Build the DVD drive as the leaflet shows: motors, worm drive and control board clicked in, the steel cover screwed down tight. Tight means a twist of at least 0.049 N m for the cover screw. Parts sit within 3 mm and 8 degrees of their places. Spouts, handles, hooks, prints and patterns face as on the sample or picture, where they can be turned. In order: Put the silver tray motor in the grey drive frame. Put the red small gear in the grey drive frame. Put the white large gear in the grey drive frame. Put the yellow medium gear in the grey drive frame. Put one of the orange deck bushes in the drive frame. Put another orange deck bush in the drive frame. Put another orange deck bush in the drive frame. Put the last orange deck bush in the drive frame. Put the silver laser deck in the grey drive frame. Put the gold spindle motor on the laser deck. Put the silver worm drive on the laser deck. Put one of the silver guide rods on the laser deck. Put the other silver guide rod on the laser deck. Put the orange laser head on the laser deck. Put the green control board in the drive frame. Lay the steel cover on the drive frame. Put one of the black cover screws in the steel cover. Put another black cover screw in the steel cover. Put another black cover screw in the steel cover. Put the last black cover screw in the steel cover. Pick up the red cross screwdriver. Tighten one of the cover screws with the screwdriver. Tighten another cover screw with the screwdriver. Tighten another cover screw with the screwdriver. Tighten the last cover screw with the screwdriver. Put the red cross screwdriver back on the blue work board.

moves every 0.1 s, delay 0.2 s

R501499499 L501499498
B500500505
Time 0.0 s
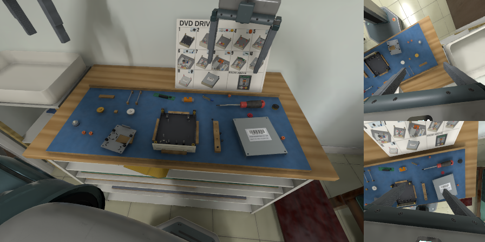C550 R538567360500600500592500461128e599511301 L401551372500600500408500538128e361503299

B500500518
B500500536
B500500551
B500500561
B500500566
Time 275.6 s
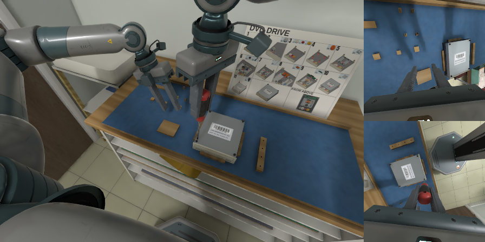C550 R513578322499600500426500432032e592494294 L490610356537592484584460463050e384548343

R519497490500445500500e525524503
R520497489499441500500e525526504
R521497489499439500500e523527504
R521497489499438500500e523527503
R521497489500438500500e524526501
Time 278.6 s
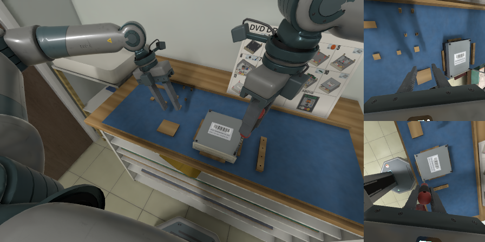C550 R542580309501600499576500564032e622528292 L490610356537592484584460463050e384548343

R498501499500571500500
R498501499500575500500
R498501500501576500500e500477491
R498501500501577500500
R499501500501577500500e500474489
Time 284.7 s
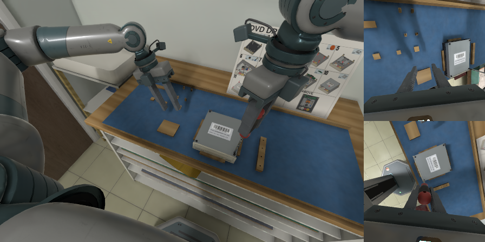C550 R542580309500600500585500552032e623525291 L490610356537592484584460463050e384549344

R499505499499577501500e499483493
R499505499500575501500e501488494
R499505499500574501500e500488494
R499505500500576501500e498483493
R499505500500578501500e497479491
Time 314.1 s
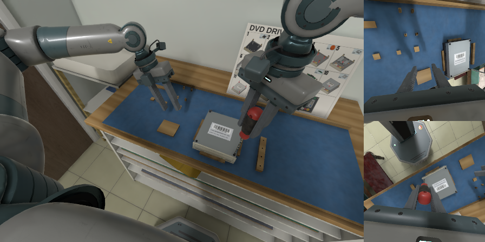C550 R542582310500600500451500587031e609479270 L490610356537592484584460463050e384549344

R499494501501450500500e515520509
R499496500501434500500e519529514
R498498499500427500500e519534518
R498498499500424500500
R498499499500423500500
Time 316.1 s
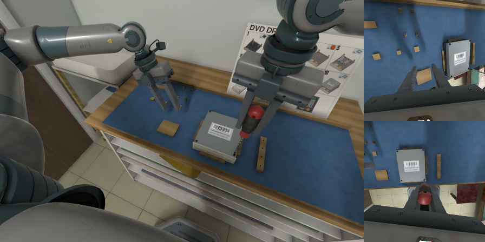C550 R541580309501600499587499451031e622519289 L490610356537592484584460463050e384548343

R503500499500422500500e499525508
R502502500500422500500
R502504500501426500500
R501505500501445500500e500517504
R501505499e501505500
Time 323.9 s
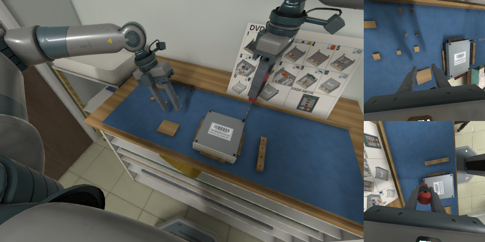C550 R556580344500600498426499433031e619513289 L490610356537592484584460463050e384548343

R504501499500580499500
R503501498500579500500
R503501498500579499500
R502501497500579499500
R502501497500580500500e489475492
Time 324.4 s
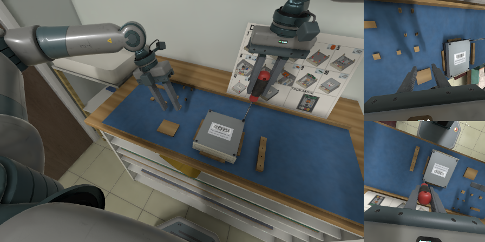C550 R557580345499600498406499533031e618505285 L490610356537592484584460463050e384548343

R502501497500576500500
R501501497500556500500
hold
hold
hold
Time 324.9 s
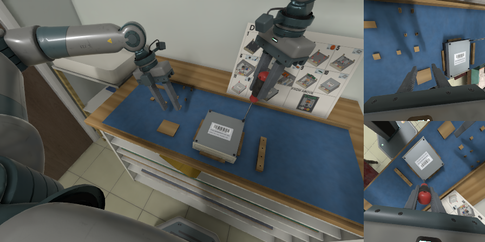C550 R558581344498600500479500598031e615496282 L490610356537592484584460463050e384548343

hold
hold
R500498499500498500500
R500496499500491500500
R500494500500471500500
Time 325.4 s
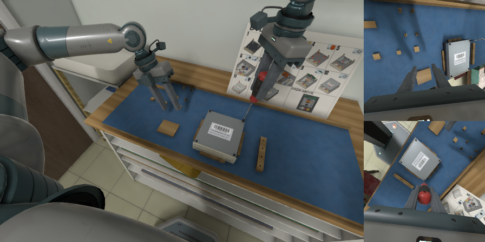C550 R558581344498600500490500599031e614494281 L490610356537592484584460463050e384548343

R500494500500450500500
R500495500500434501500
R500497500500426501500
R499499500500424501500e507524511
R499499500501423500500
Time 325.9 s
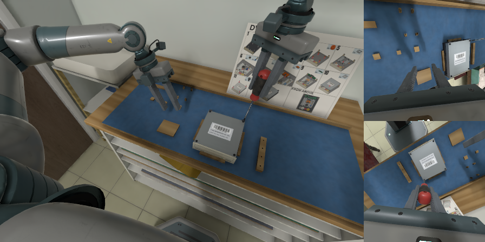C550 R557579344498600499441500581031e616498283 L490610356537592484584460463050e384548343

R498499500501423500500
R498499499500422500500
R498499498500422500500
R498499498500422500500e502521509
R499499497500422501500
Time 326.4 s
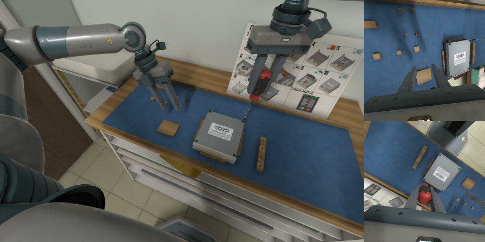C550 R557579345500600498401500489031e618507287 L490610356537592484584460463050e384548343

R499499497500422500500
R499499497500422500500e503518506
R500499497500422500500
R500499496499422500500
R500499496499422500500
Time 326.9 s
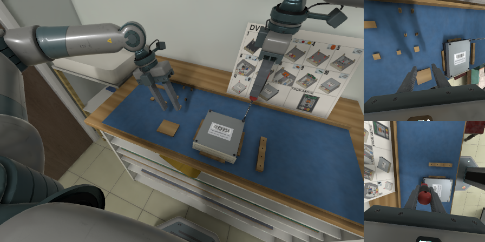C550 R556579344501600499460500408031e620515289 L490610356537592484584460463050e384548343

R501499496500422500500e503516504
R502500497500422500500e504516503
R502499497500423500500
R502499497500422500500
R502499497500422500500
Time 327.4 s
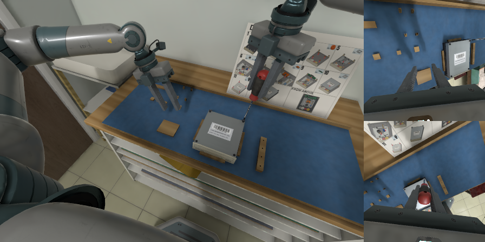C550 R556579343502600501561499421031e621521291 L490610356537592484584460463050e384548343

R502499498500422500500e504517502
R503502498500422500500
R503503499500426500500
R502505499500446500500
R501505499500472500500e501503500
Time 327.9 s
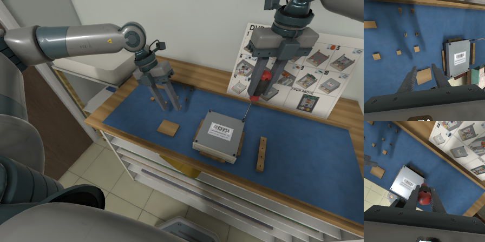C550 R557579343500600502599500514031e623528291 L490610356537592484584460463050e384548343

R500504499500510500500e499483496
R499502499501542500500e498477495
R498502499501564500500
R498502499501575500500
R498502500501578500500e496485498
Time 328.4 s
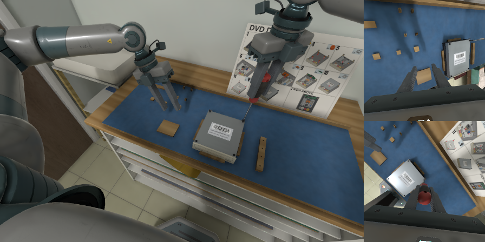C550 R557581343501600501597499523031e623527291 L490610356537592484584460463050e384548343

R498502500501580500500
R499502501501580500500
R499502501501580500500e495483497
R499502501501580500500
R500502501501579499500
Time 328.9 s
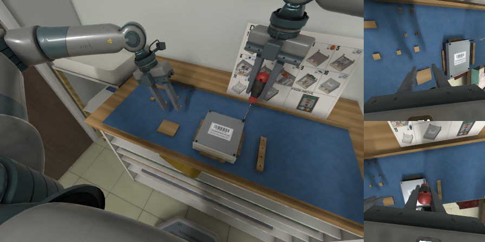C550 R556581343502600500569499428031e622520290 L490610356537592484584460463050e384548343

R500502502501578499500
R501502502501576499500e497493499
R502502501501576499500
R502502501501577499500
R503502501501578499500e497485495
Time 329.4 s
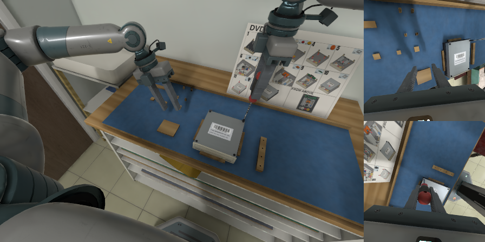C550 R556581344502600498472498404031e619513289 L490610356537592484584460463050e384548343

R503502500501579499500
R503502500501580499500
R503502499501580499500
R503502499501580499500e494479492
R503502499500580499500
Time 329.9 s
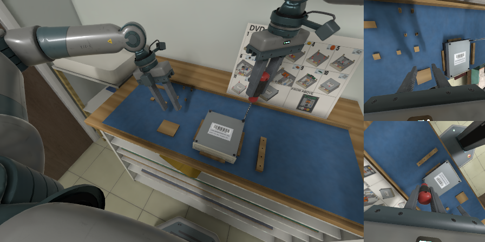C550 R557581345500600498403499476031e618508287 L490610356537592484584460463050e384549343

R503502498500580499500
R503502498500580499500e489475491
R502502497500580499500
R502502496500578499500
R501502497501561499500
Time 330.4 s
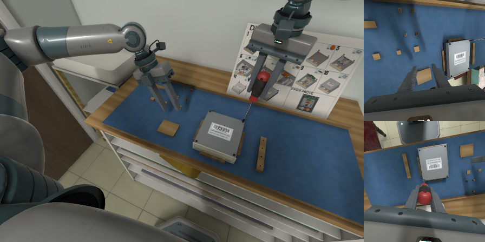C550 R557581345498600499432500574031e616499284 L490610356537592484584460463050e384549343

R501502497501538500500
hold
hold
hold
R501502499500501500500
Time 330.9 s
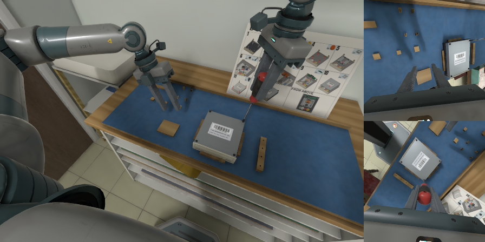C550 R558581344498600500489500599031e612491281 L490610356537592484584460463050e384548343

hold
hold
R501498499500498500500
R501496499500491500500
R500494500500472500500
R500494500500450500500
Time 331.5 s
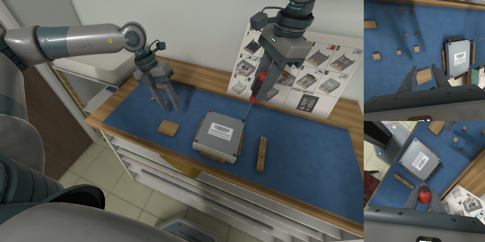C550 R558581344498600500490500599031e612491281 L490610356537592484584460463050e384548343

R499495500500434500500e510523510
R500498500500426500500e510525511
R499499500500424500500
R499499500500423500500
R498499499500422501500
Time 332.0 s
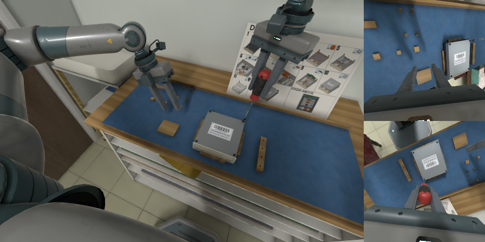C550 R557579344499600499433500575031e615497283 L490610356537592484584460463050e384548343

R498499499500422501500e506524510
R498499498500422501500
R498499498500422500500
R498499497500422500500
R499499497500422500500e503520508
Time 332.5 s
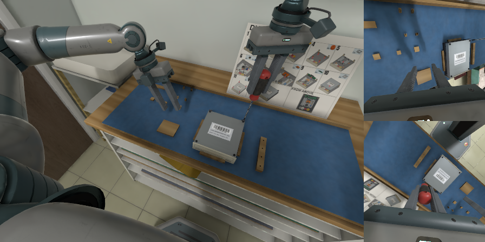C550 R557579345500600498402500479031e618506286 L490610356537592484584460463050e384548343

R500499497500422500500
R500499496500423500500
R500499496500422500500e504518505
R500499496499422500500e504518505
R501499497499422500500e504517504
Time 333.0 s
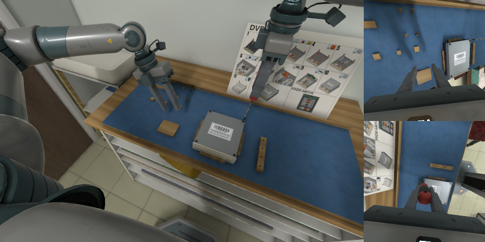C550 R556579344502600499470500404031e620514289 L490610356537592484584460463050e384548343

R502500497499422500500
R502499497500422500500
R502499497500422500500
R502499497500422500500e504515502
R502500498500422500500
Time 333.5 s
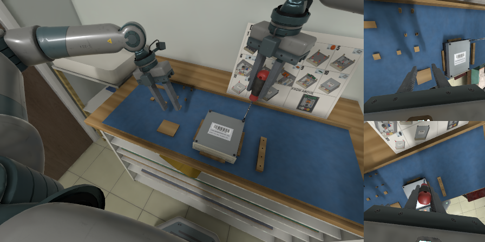C550 R556579343502600501569499427031e622521290 L490610356537592484584460463050e384548343

R503501498500422500500
R503504499500426500500
R502505499500446500500
R502505499500473500500
R500503498500511500500
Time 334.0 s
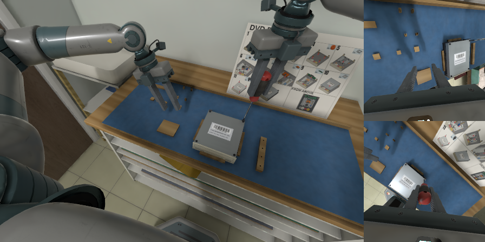C550 R557580343500600502597500524031e624527291 L490610356537592484584460463050e384548343

R499502499501542500500e499493499
R498502499501564500500
R498502499501574500500
R498502500501578500500
R498502500501579500500e495486499
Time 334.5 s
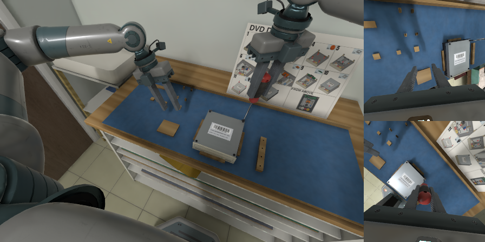C550 R557581343501600501599499514031e623527291 L490610356537592484584460463050e384548343

R499502501501580500500
R499502501501580500500
R499502501501580500500e495484498
R500502502501580500500
R500502502501580500500
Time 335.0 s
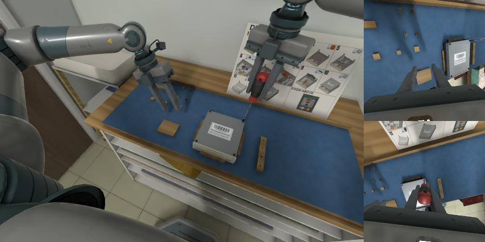C550 R556581343502600500561499421031e622521291 L490610356537592484584460463050e384548343

R501502502501581500500
R502502501501580499500e496484496
R502502501501580499500
R503502501501580499500
R503502501501580499500
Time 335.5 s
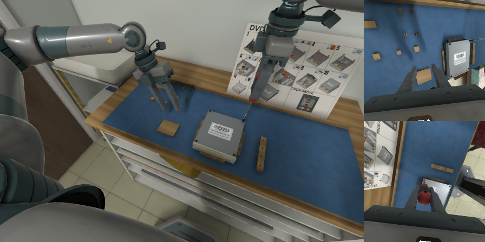C550 R556581344501600498460498408031e620515290 L490610356537592484584460463050e384548343

R503502500501580499500e496481493
R503502500501580499500
R503502499501581499500
R503502499501581499500e494478492
R503502498500580499500
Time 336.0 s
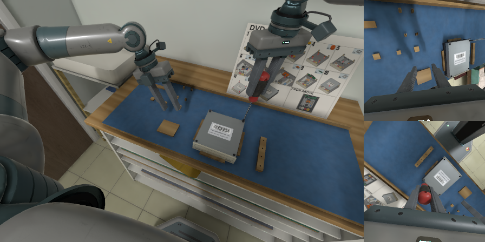C550 R557581345499600498400499490031e618508287 L490610356537592484584460463050e384548343

R503502498500580499500
R503502497500580499500e489474490
R502502497501576499500
R502502497501556499500
R501502498500533499500
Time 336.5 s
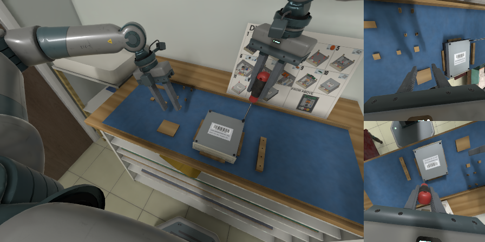C550 R557581344498600499444500583031e616499283 L490610356537592484584460463050e384549343

R501502498500515500500
hold
hold
hold
R501498499500498500500
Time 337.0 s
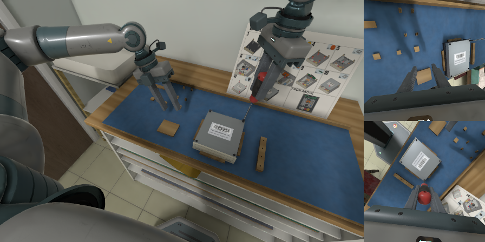C550 R558581344499600500489500599031e613493281 L490610356537592484584460463050e384548343

R501496499500492500500
R501494500500472500500
R500494500500451500500
R500495500500434500500
R499498500500426500500
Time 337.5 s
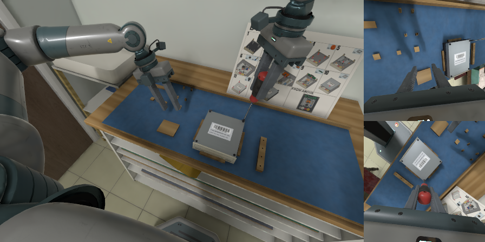C550 R558580344499600500481500598031e614494281 L490610356537592484584460463050e384548343

R499499500500423500500e508525511
R498499500500423501500
R498499499500423501500
R498499499500423501500
R499499499500422500500e503521509
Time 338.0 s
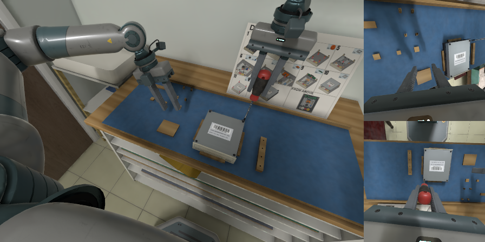C550 R557579344499600499409500541031e617503285 L490610356537592484584460463050e384548343

R499499498500422500500
R499499497500422500500
R498499497500422500500
R499499497500422500500e503518506
R500499497500422500500
